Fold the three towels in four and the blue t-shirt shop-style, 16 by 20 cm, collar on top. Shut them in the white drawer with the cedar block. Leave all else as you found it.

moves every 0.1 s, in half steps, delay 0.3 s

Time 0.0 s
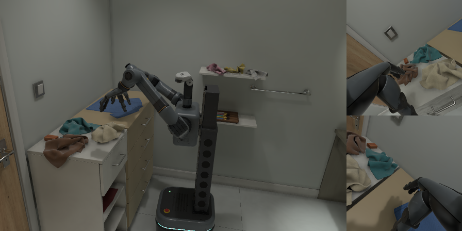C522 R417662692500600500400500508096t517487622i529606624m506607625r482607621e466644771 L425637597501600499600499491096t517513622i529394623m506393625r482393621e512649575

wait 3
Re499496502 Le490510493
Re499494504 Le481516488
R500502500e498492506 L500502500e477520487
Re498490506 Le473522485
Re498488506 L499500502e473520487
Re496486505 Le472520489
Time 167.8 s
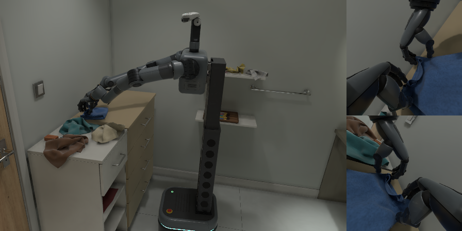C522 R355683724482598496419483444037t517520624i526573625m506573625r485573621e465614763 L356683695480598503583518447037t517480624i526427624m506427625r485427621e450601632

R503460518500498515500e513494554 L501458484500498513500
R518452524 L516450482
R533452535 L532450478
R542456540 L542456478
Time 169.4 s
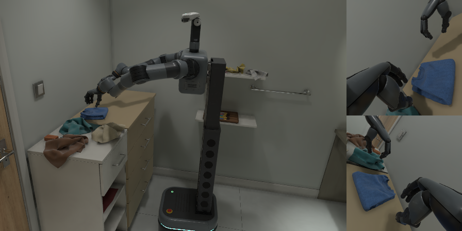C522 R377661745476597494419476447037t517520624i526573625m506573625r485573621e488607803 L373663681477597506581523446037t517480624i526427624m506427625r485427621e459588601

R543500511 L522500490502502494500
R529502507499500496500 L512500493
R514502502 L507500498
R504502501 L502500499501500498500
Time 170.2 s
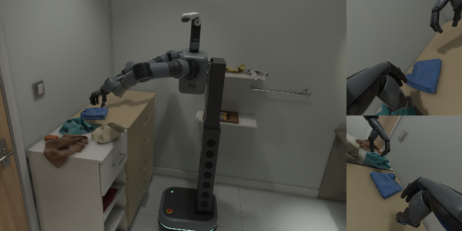C522 R396660750484598491415482450037t517520624i526573625m506573625r485573621e500601813 L384662677485598510581518444037t517480624i526427624m506427625r485427621e463583595

Le507532490
Le510548486
Le515552486
Le514548490
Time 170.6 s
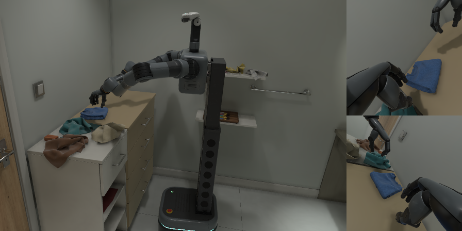C522 R396660750485598491415482450037t517520624i526573625m506573625r485573621e500601812 L384662677486598510581518444037t517480624i526427624m506427625r485427621e463584595

Le515552492
Le516562496
R500498500 Le517562499
Le518562503
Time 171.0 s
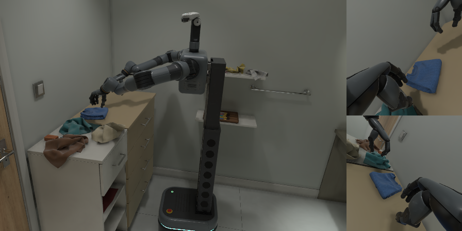C522 R396659751484598491415482450037t517520624i526573625m506573625r485573621e500601813 L383662677486598510581518444037t517480624i526427624m506427625r485427621e466594592

Le519566508
Le519568514
L504502495t500496500i500503500m500504500r500503500e522560511
L512500481501498502500t500495499i500501500m500501500e527536494
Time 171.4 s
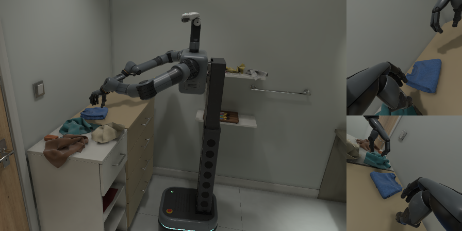C522 R396660750485598491415482450037t517520624i526573625m506573625r485573621e500601813 L383662677486598510581517444037t517480624i526427624m506427625r485427621e470608592

L525500466503494505500t500499500i500499500r500501500
L535500446504492507500t500498500i500500501m500501500r500501500
L543500434505492510500t501492498i500505499m500503499
L550500427505490512500t500499500i500503500m500502500
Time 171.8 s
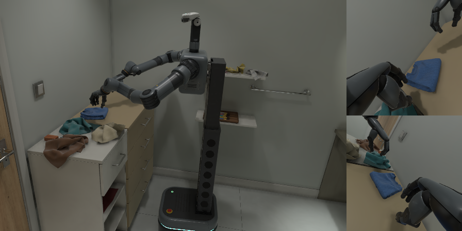C522 R396660751485598491415482450037t517520624i526573625m506573625r485573621e500601813 L385662675485598510581518444032t517477624i526429624m506429625r485429621e475619593

L552502426505490512500t500502500
L553502429505490510500
L553502429507488511500
L553502430507488511500
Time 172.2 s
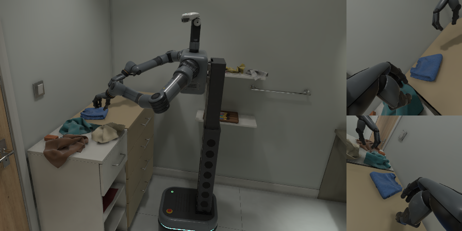C522 R396660750485598491415482450037t517520624i526573625m506573625r485573621e500601813 L393662661477597512583526451025t517472622i526431624m506430624r485430621e489620581

L554502433505490510500
L553502437507490512500
L552504439507488512500
L552506439507488512500
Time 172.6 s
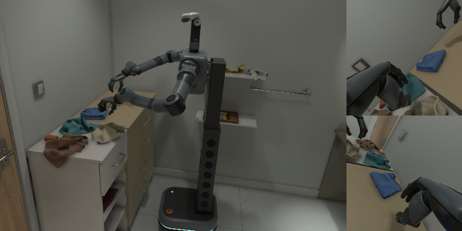C522 R396660750485598491415482450037t517520624i526573625m506573625r485573621e500601813 L405662646468593514584535459030t517476623i526430625m506430625r485430621e510618572

L554506441507488512500
L558514440506488514500
L562526440505490518500
L569540438504490520500
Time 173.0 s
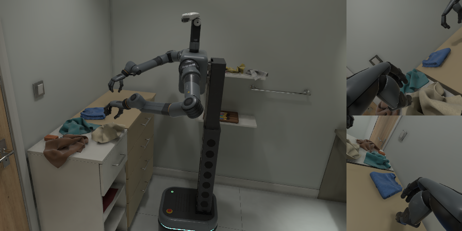C522 R396660750485598491415482450037t517520624i526573625m506573625r485573621e500601813 L416662633458589516583545468030t517476623i526430625m506430625r485430621e532620571

L569552440504488520500
L566562443504488520500
L559568451507490519500
L546574460507490519500
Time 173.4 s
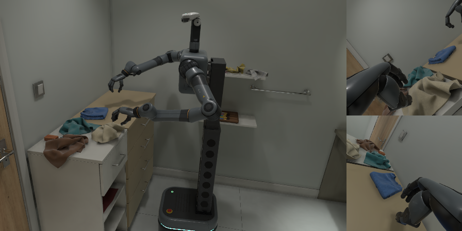C522 R396660750485598491415482450037t517520624i526573625m506573625r485573621e500601813 L429666620445582516579557476030t517476623i526430625m506430625r485430621e558628583

L533574468507490519500
L518574483505492516500
L507576492504496514500
L500580494502498513500
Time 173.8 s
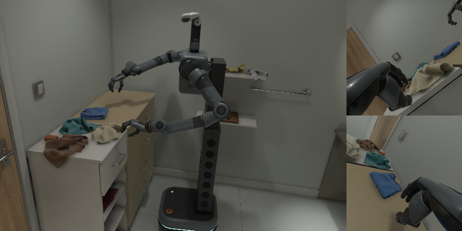C522 R396660750485598491415482450037t517520624i526573625m506573625r485573621e500601813 L441678609434574514572567483030t517476623i526430625m506430625r485430621e573636605

L500582494501500511500
L499578498501500509500
L501568498502500507500
L500554500501500504500
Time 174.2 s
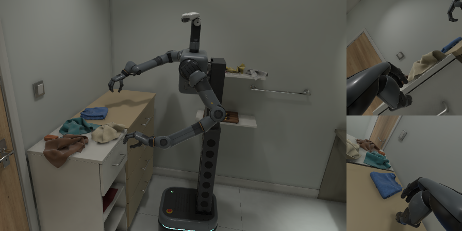C522 R396660750485598491415482450037t517520624i526573625m506573625r485573621e500601813 L444694606424564513563577489030t517476623i526430625m506430625r485430621e569646616

L500536500501500502500
L500516500
L500504500500500500500
hold
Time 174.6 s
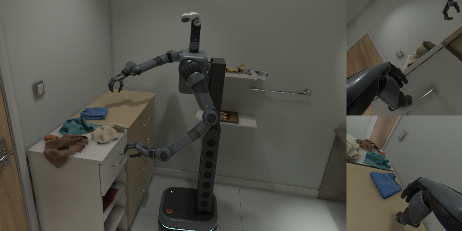C522 R396660750485598491415482450037t517520624i526573625m506573625r485573621e500601813 L444711605420558514557581490030t517476623i526430625m506430625r485430621e560652618

hold
L498504501
L491510501
L484516504
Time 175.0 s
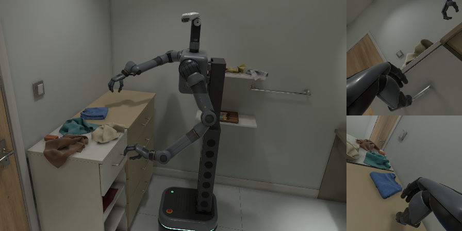C522 R396660750485598491415482450037t517520624i526573625m506573625r485573621e500601813 L444713605419557514557582490030t517476623i526430625m506430625r485430621e559653618

L482520505
L479522506
L477522506
L475522505
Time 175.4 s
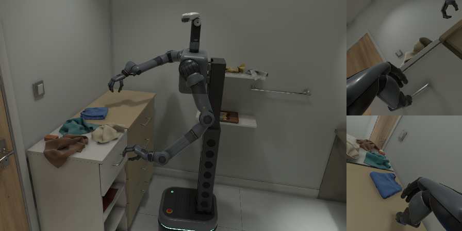C522 R396660750485598491415482450037t517520624i526573625m506573625r485573621e500601813 L442715605419557514557582490030t517476623i526430625m506430625r485430621e556654618

L475520505
L475518505
L478514504
L485510502
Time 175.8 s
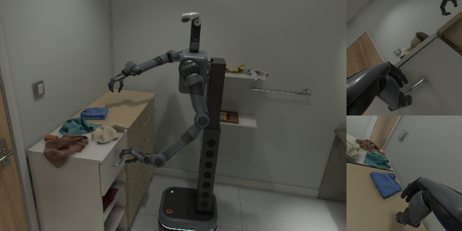C522 R396660750485598491415482450037t517520624i526573625m506573625r485573621e500601813 L437720606419557514556582490030t517476623i526430625m506430625r485430621e549656619

L491508501
L494504500
hold
hold
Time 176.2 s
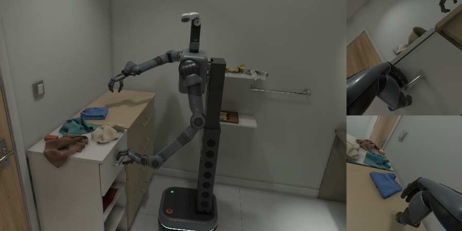C522 R396660750485598491415482450037t517520624i526573625m506573625r485573621e500601813 L432724607419558514557582490030t517476623i526430625m506430625r485430621e544658619

hold
Lt500496500i500505500m500505500r500505500
hold
Li500505500m500505500r500506500
Lt500497500i500505500m500505500r500506500
Lt500497500i500505500m500505500r500506500
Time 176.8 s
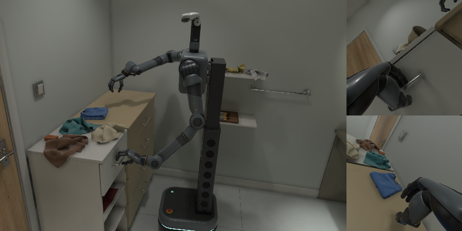C522 R396660750485598491415482450037t517520624i526573625m506573625r485573621e500601813 L432724607419558514557582490028t517476623i526431625m506431625r485431621e543658619

Li500505500m500505500r501506500
Lt500497500i500505500m500505500r501506500
Lt500497500i500505500m500505500r501506500
Lt500496500i499505500m500505500r501506500
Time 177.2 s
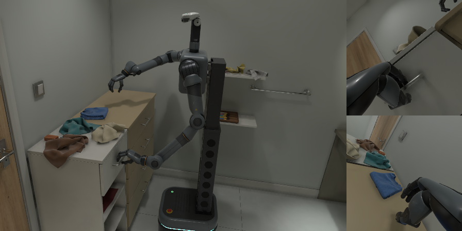C522 R396660750485598491415482450037t517520624i526573625m506573625r485573621e500601813 L432724607419558514557582490017t517471623i525438625m506438625r486439621e543658619

Lt500496500i499506500m500505500r500501499
L502500501t500496501m500505500
Lt500496501
Lt500495500i500501499
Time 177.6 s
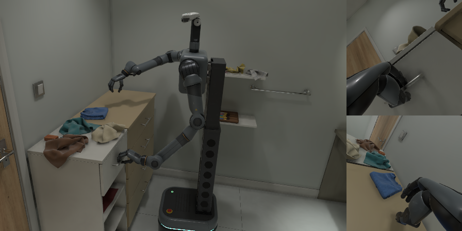C522 R396660750485598491415482450037t517520624i526573625m506573625r485573621e500601813 L432724607419558514557582490008t517468623i524444625m506444625r487445622e543658619

Lt500493499
Lt500493498i499506498m500503499
Lt502483493i499514495m500506497r500503499
Lt504473487i498520492m500510495r500505498
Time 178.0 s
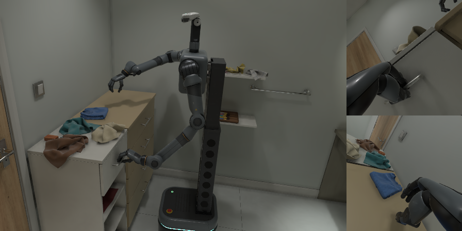C522 R396660750485598491415482450037t517520624i526573625m506573625r485573621e500601813 L432724607419558514557582490000t517463624i524446625m506448625r487444621e543658619

Lt504471485i498521490r500505498
Lr500505498
Li498521490
Li498520491
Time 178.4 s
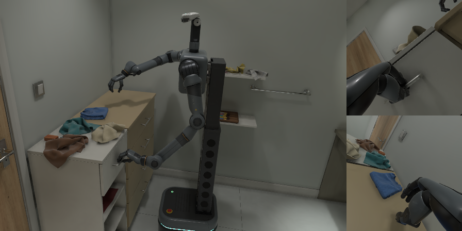C522 R396660750485598491415482450037t517520624i526573625m506573625r485573621e500601813 L431724607420558514557582490000t517459623i524448625m506451624r487445621e542658619

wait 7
L507496498
L511496497
L514496496
L516496496
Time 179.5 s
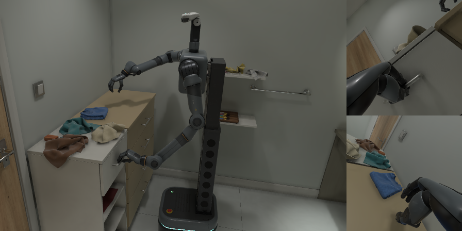C522 R396660750485598491415482450037t517520624i526573625m506573625r485573621e500601813 L431724607420558514557582490000t517459622i524448625m506452624r487446620e542658619

L518496497t505473487i498521490m500508496
L518496495
L518496497
L518496497
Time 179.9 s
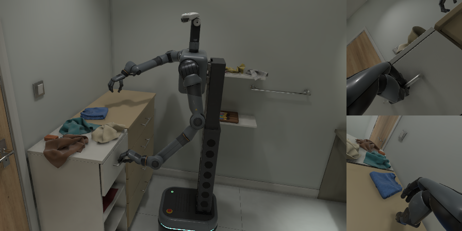C522 R396660750485598491415482450037t517520624i526573625m506573625r485573621e500601813 L433724607420558514557582490000t517459622i524448625m506452624r487446620e543658619

L516496496
L516496496
L518496497
L518496495499498502500
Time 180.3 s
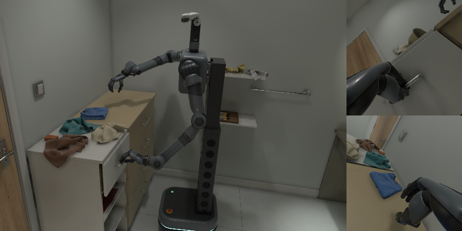C522 R396660750485598491415482450037t517520624i526573625m506573625r485573621e500601813 L435724607420558514557582490000t517459623i524448625m506452624r487446620e545658619

L518496497
L518496497
L518496497
L516496496
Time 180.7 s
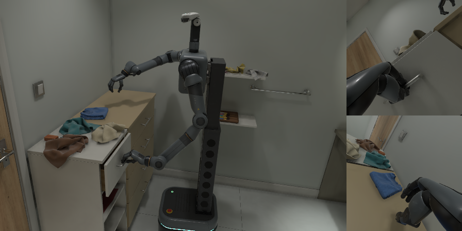C522 R396660750485598491415482450037t517520624i526573625m506573625r485573621e500601813 L438724606419558514557582490000t517459623i524448625m506452624r487446620e547657619

L516496496
L514496496i498521490m500508495r500503499
L511496497
hold
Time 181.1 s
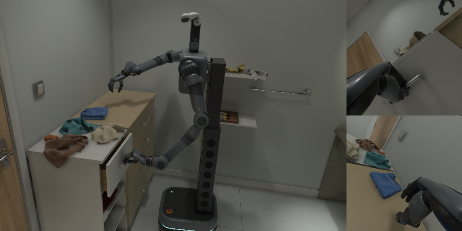C522 R396660750485598491415482450037t517520624i526573625m506573625r485573621e500601813 L440724606419558513557582490000t517459623i524448625m506452624r487446620e549657619

hold
L516496496
L527496494
L538496491
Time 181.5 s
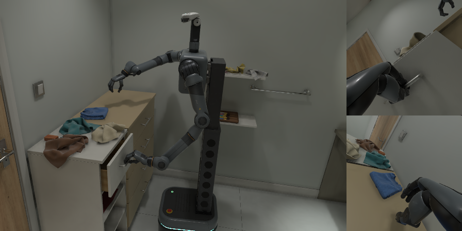C522 R396660750485598491415482450037t517520624i526573625m506573625r485573621e500601813 L442724606419557514557582490000t517459623i524448625m506452624r487446621e550656619

L547496491
L554496489
L558496489
L560496489
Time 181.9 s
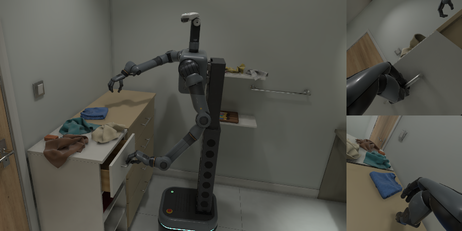C522 R396660750485598491415482450037t517520624i526573625m506573625r485573621e500601813 L445724605419558514557582490000t517459623i524448625m506452624r487446621e552655619

L558496489t506473487m500508494r500504498
L558496489
L558496489
L560496489501500502500
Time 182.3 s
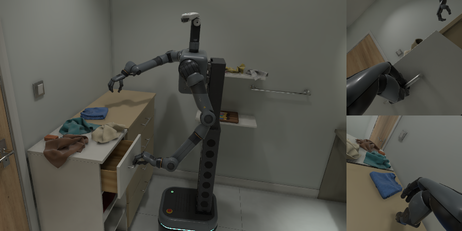C522 R396660750485598491415482450037t517520624i526573625m506573625r485573621e500601813 L456724603419558513557582490000t517459623i524448625m506452624r487446621e559653619

L558498489
L558498489
L558498489
L555498490
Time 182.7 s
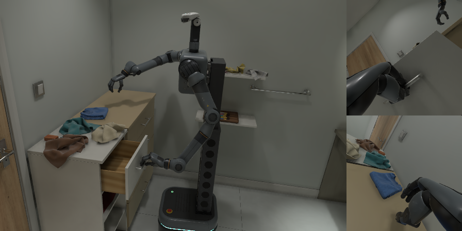C522 R396660750485598491415482450037t517520624i526573625m506573625r485573621e500601813 L468724601419557514556582491000t517459623i524449625m506452623r487446620e564650619

L547498491
L536498492
L527498494
L518498497
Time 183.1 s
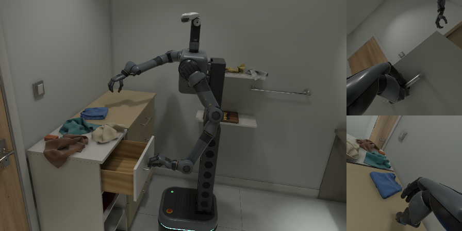C522 R396660750485598491415482450037t517520624i526573625m506573625r485573621e500601813 L478724599419557514556582491000t517459623i524449625m506452623r487446620e568647619

hold
hold
hold
L509498499
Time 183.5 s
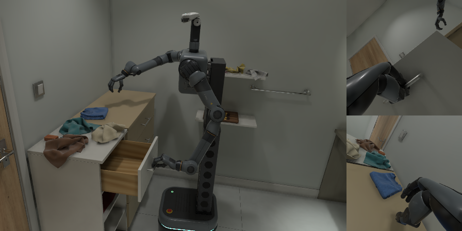C522 R396660750485598491415482450037t517520624i526573625m506573625r485573621e500601813 L483724598419557514556582491000t517459623i524449625m506452623r487446620e570646619

L513498498
L516498496
L518498497
L518498497t505474488i498522489r500503499
L518498497498500499500
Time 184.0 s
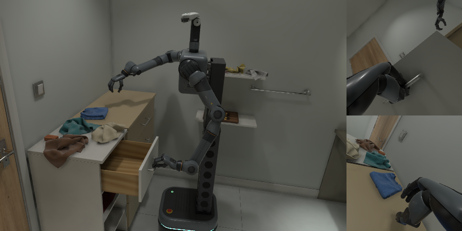C522 R396660750485598491415482450037t517520624i526573625m506573625r485573621e500601813 L484724598419557514556582491000t517459623i524449625m506452623r487446620e570646619

L518498497
L518498497
L518498495
L518498495
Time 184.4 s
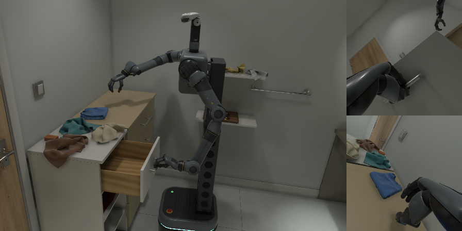C522 R396660750485598491415482450037t517520624i526573625m506573625r485573621e500601813 L487724598419557514556582490000t517459623i524449625m506452623r487447620e571645618

L518498497
L518498497
L518498497
L518498495
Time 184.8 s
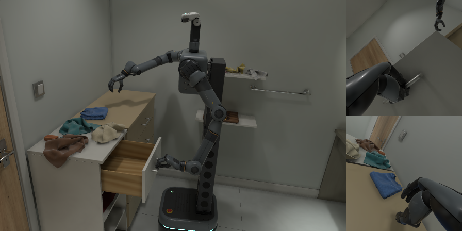C522 R396660750485598491415482450037t517520624i526573625m506573625r485573621e500601813 L489724597419557514556582490000t517459623i524449625m506453623r487447620e572644618

L518498497
L518498497
L518498497
L518498497
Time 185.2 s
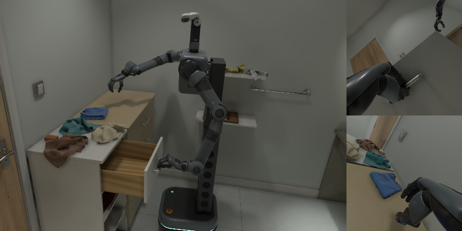C522 R396660750485598491415482450037t517520624i526573625m506573625r485573621e500601813 L492724597419557514556582490000t517459623i524449625m506453623r487447620e573644618

L518498497
L518498495
L518498495
L518498497
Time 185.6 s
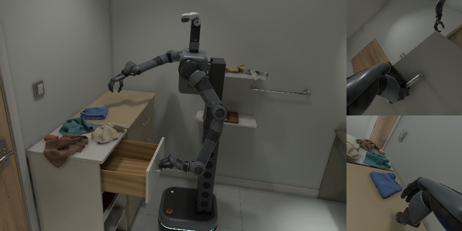C522 R396660750485598491415482450037t517520624i526573625m506573625r485573621e500601813 L494724596419557514556582490000t517459623i524449625m506453623r487447620e573643618

L518498497
L518498495
L520498496
L518498497
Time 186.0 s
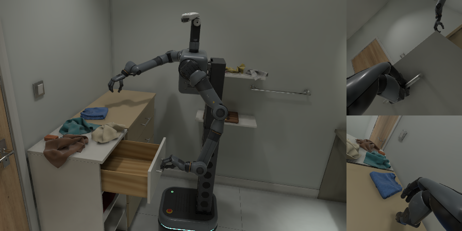C522 R396660750485598491415482450037t517520624i526573625m506573625r485573621e500601813 L497724596419557514556582490000t517459623i524449625m506453623r487447620e574643618

L518498497
L518498497
L518498497
L518498497
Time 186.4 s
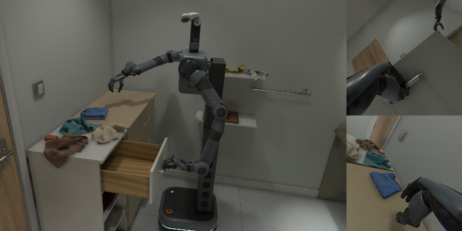C522 R396660750485598491415482450037t517520624i526573625m506573625r485573621e500601813 L499724596419557514556582490000t517459623i524449625m506453623r487447620e574642618

L518498497
L518498497
L518498497
L518498497
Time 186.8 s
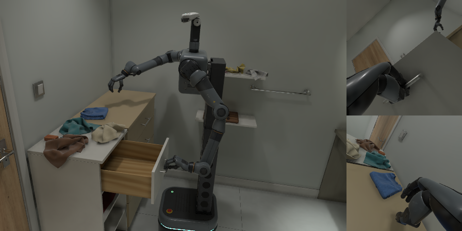C522 R396660750485598491415482450037t517520624i526573625m506573625r485573621e500601813 L502724595419557514556582490000t517459623i524449625m506453623r487447620e575642618

L518498497
L520498498
L520498496
L518498495
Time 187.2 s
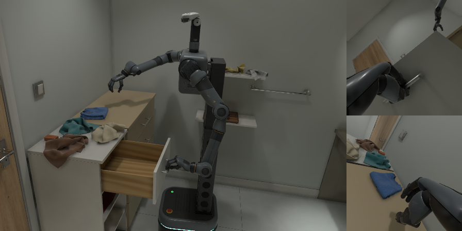C522 R396660750485598491415482450037t517520624i526573625m506573625r485573621e500601813 L504724595419557514556582490000t517459623i524449625m506453623r487447620e575641618

L518498497
L518498497
L518498497
L518498497
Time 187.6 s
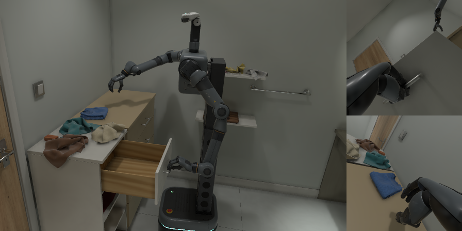C522 R396660750485598491415482450037t517520624i526573625m506573625r485573621e500601813 L506724594419557514556582490000t517459623i524449625m506453623r487447620e576641618

L518498497498500499500
L518498497
L518498497
L518498497
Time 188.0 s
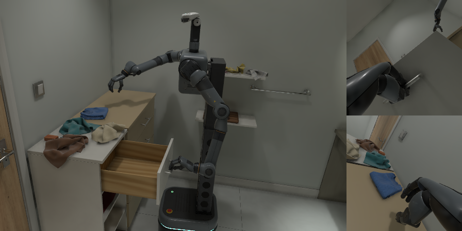C522 R396660750485598491415482450037t517520624i526573625m506573625r485573621e500601813 L509724594419557514556582490000t517459623i524449625m506453623r487447620e576641618

L520498496
hold
L502498501
Lt505475489i498523489
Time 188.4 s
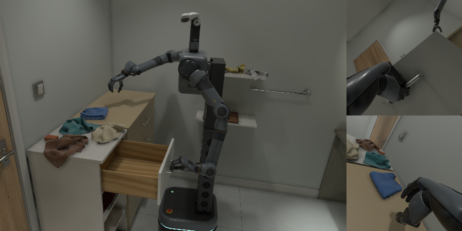C522 R396660751485598491415482450037t517520624i526573625m506573625r485573621e500601813 L510724594419557514556582490000t517459623i524449625m506452623r487447620e576641617

L504498499
hold
hold
hold
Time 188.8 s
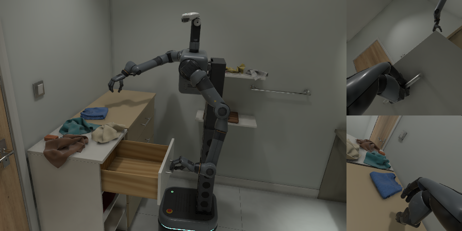C522 R396660750485598491415482450037t517520624i526573625m506573625r485573621e500601813 L510724594419557514557582490000t517459623i524449625m506453623r487447620e576641618

R504498501 L502500501500500500500
hold
hold
Lt505474488m500507497
